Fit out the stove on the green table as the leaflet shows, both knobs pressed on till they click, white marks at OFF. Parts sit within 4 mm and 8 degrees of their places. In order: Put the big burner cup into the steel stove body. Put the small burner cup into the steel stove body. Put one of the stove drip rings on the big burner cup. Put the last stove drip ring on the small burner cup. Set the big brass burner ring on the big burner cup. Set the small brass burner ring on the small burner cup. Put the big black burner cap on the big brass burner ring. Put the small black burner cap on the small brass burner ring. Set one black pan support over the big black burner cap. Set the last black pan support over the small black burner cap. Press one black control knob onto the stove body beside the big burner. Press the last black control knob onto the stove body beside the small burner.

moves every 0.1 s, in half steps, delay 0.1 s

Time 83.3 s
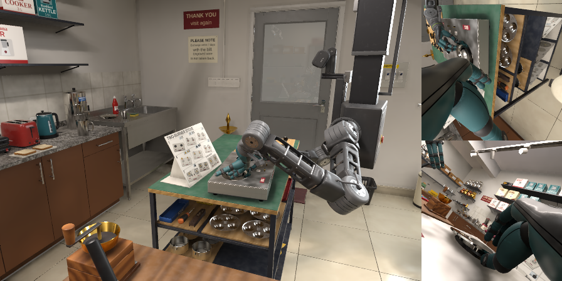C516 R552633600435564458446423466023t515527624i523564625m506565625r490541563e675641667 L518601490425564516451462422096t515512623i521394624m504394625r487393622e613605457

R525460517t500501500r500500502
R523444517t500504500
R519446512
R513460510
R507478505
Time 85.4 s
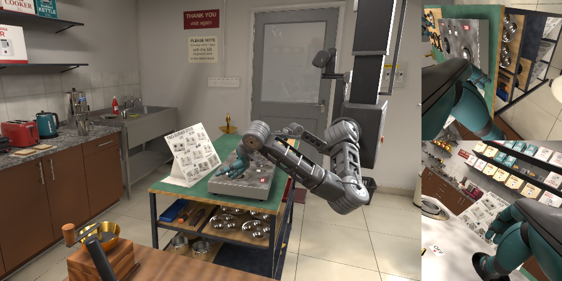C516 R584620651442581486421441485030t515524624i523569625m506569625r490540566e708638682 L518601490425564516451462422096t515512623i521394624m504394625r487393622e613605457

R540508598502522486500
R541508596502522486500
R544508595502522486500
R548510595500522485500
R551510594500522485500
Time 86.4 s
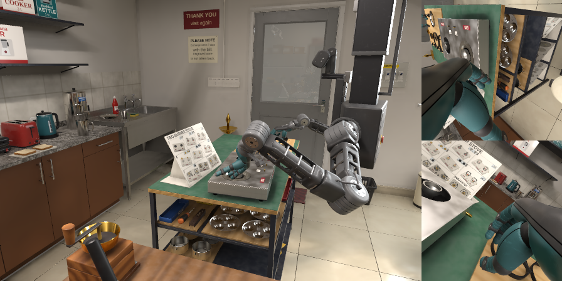C516 R611625702465593504408464519030t515524624i523569625m506569625r490540566e735621691 L518601490425564516451462422096t515512623i521394624m504394625r487393622e613605457

R563512586497520486500
R564514584497520486500
R563514586496522485500
R563518586496522485500
R560518587496522485500
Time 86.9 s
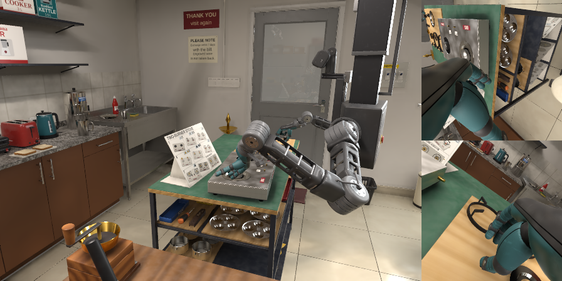C516 R628629724478597506410477537030t515524624i523569625m506569625r490540566e744615691 L518601490425564516451462422096t515512623i521394624m504394625r487393622e613605457

R560518587495520487500
R558520588495520487500
R557522590495522487500
R555522589495522487500
R549522582495520487500
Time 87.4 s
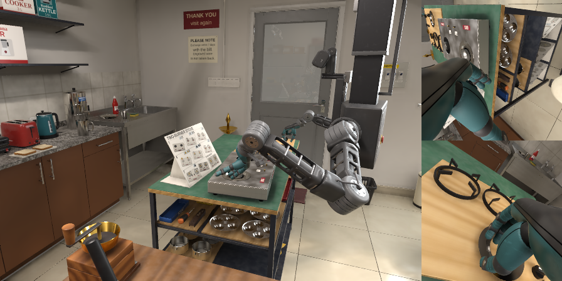C516 R644635748491600504417490555030t515524624i523569625m506569625r490540566e746612691 L518601490425564516451462422096t515512623i521394624m504394625r487393622e613605457

R543522571496516489500
R533516556497512492500
R521512537498508495500
R509506519500506496500
R504502506
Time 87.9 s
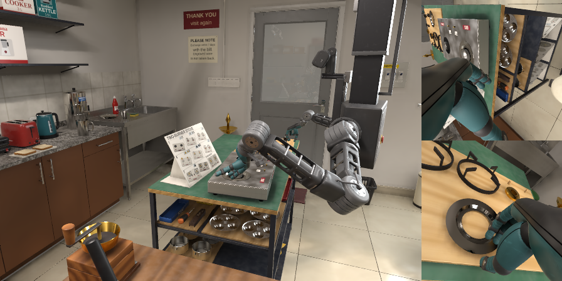C516 R655639765499600500425500566030t515524624i523569625m506569625r490540566e744608695 L518601490425564516451462422096t515512623i521394624m504394625r487393622e613605457

hold
hold
R490512493
R481524489
R470536483499498502500
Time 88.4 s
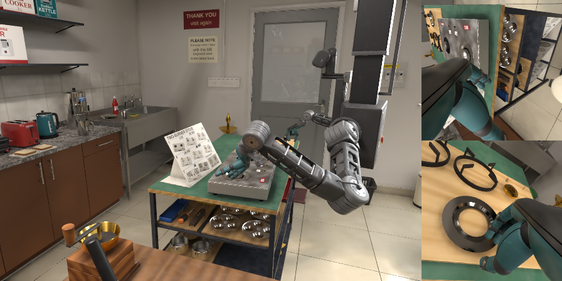C516 R654641765501600500425500567030t515524624i523569625m506569625r490540566e743608695 L518601490425564516451462422096t515512623i521394624m504394625r487393622e613605457

R466542479
R473542482
R481536488
R491530496
R496524498
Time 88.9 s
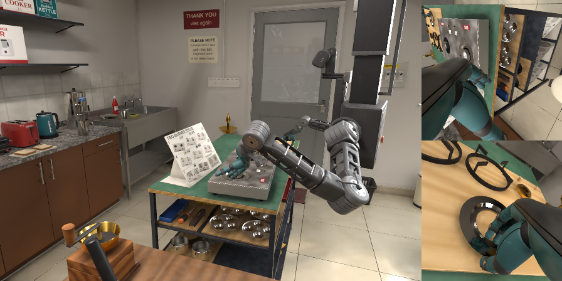C516 R648650761500600500425500566030t515524624i523569625m506569625r490540566e741612695 L518601490425564516451461422096t515512623i521394624m504394625r487393622e613605457

hold
R500504500
hold
hold
R514500488
R525500478
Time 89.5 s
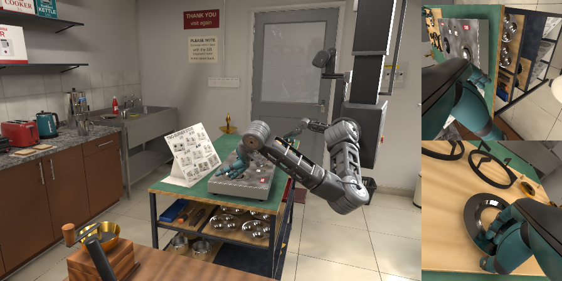C516 R648653760500600500425500566030t515524624i523569625m506569625r490540566e742613694 L518601490425564516451462422096t515512623i521394624m504394625r487393622e613605457

R535502469502500501500
R535502469503500503500
R522502479508500508500
R508504491512500514500
R502504496514500517500
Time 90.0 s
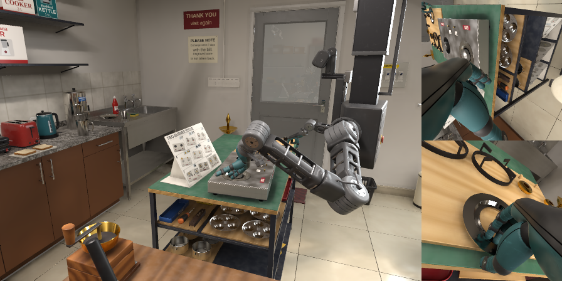C516 R654654754495600504425494566030t515524624i523569625m506569625r490540566e749615687 L518601490425564516451462422096t515512623i521394624m504394625r487393622e613605457

R501504498514500517500
R501504498514500517500
R503504499514500517500
R503504499513498514500
R503502499509500510500
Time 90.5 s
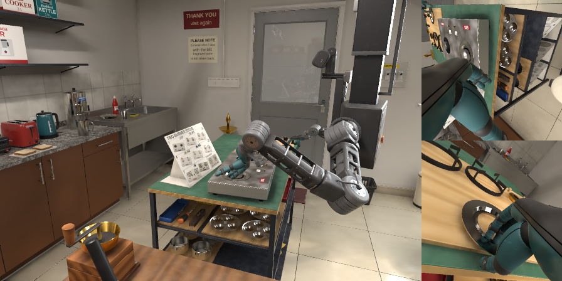C516 R654655754480596517428473564030t515524624i523569625m506569625r490540566e753623677 L518601490425564516451462422096t515512623i521394624m504394625r487393622e613605457

R500502500504500506500
hold
hold
Rt500506500i500496500m500495500
hold
Ri500496500m500495500
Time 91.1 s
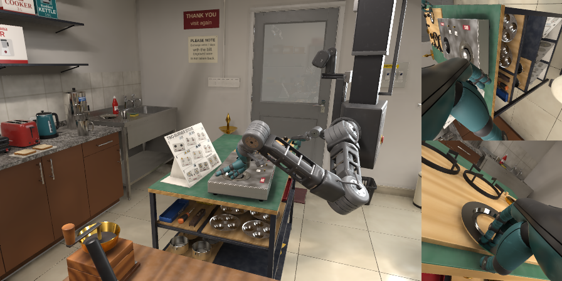C516 R654655755476595520429469563026t515527624i523568625m506567625r490540566e754625674 L518601490425564516451462422096t515512623i521394624m504394625r487393622e613605457

Rt500504500i500501500m500495500
Rt500504500m500495500
Rt500501500m501500500
Rt501507498i500495499m500496498r500500499
Rt502517494i499490498m500491496r500500497
Rt503524490i498486496m499487494
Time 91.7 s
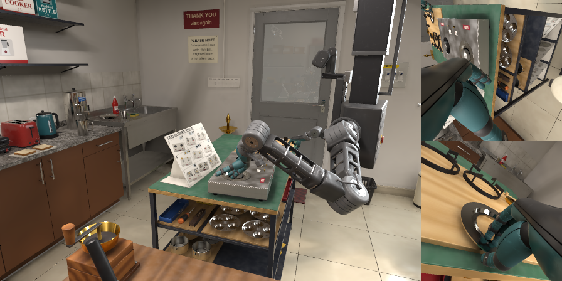C516 R654655755476595520429469563019t515531624i524567625m507564626r490540566e754625674 L518601490425564516451462422096t515512623i521394624m504394625r487393622e613605457

Rt502519493i499490497m499489495r500500497
Rt501517494i499492498m499490496r500500497
Rt502520493i499491498m499488496
Rt501518494m499489496r500500497
Rr500501497
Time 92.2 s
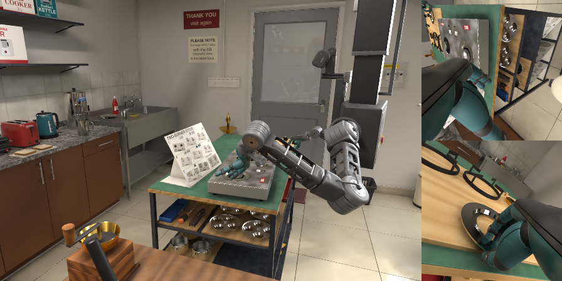C516 R654655755476595521429468563015t515532624i523563625m506562625r490540560e754625674 L518601490425564516451462422096t515512623i521394624m504394625r487393622e613605457

Rt501519493
R501500498502500501500t502524491i499490497m500488495r500501498
R501496498503500503500t502526489i499489496m500487494r500501498
R503494499505500504500t502523491i499490497m500488495
R503492499508500508500t501517494i499492497m499491496r500501498
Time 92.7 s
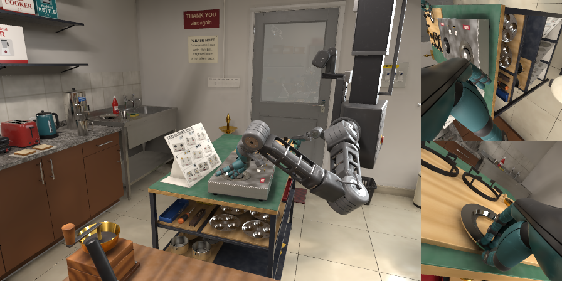C516 R654654755473594523430465562014t516534623i523563625m507562625r490542557e754626672 L518601490425564516451462422096t515512623i521394624m504394625r487393622e613605457

R501494498508500508500r500501499
R502494496509500510500
R501490498510500511500t501515495i499492498
R503486497510500513500
R503478497510500513500
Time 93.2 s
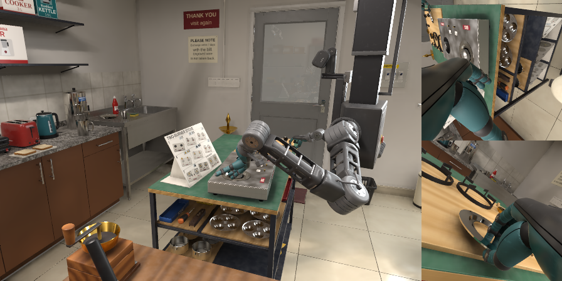C516 R654652754466589530433454559009t516537623i523562624m506560624r490543556e755628667 L518601490425564516451462422096t515512623i521394624m504394625r487393622e613605457

R503470497512500514500
R500454496513500514500t500510497i499493498m500493498
R495436491513498514500t499506498i500494498
R480436472510496513500t499506498m500494498
R458450445507490509500t499508497i499493497m499493497
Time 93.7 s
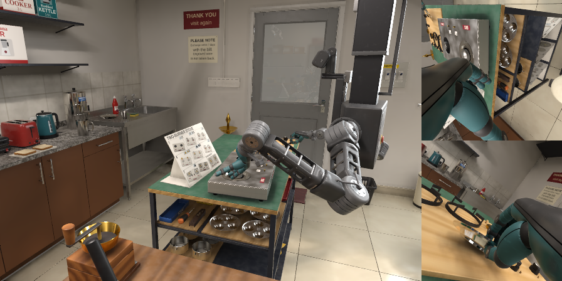C516 R654639753454580539440440552000t516542621i523558624m506557624r490543556e757629662 L518601490425564516451462422096t515512623i521394624m504394625r487393622e613605457

R440466426504486506500t500511496i499492497m499492496
R433474423503486503500t500514494i498491497m499491496
R427476427505486504500t501515494
R423480432504486506500t501516493i498490496m500490495
R419482435502486505500i499489496m500490495
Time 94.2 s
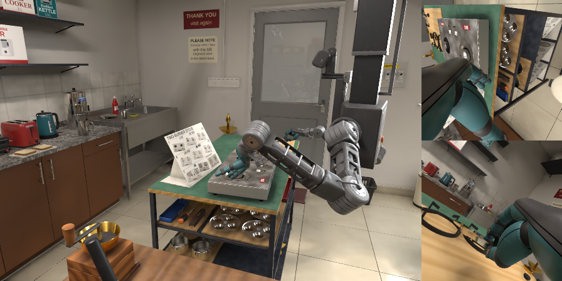C516 R635631732445575536437434541000t515543621i523557624m505556624r490543556e750636659 L518601490425564516451461422096t515512623i521394624m504394625r487393622e613605457

R417484436502486505500m500489495
R419484435502486505500
R420486433502484505500
R424486430502484505500
R427486427502486505500
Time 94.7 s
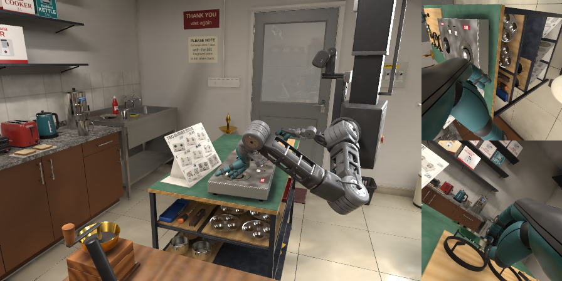C516 R615627717439573531435431533000t516542622i524556624m507555624r490543556e739642661 L518601490425564516451461422096t515512623i521394624m504394625r487393622e613605457

R429486423502486505500
R432490420500486504500
R435490418500486504500
R439488415502486505500
R442490412502486505500
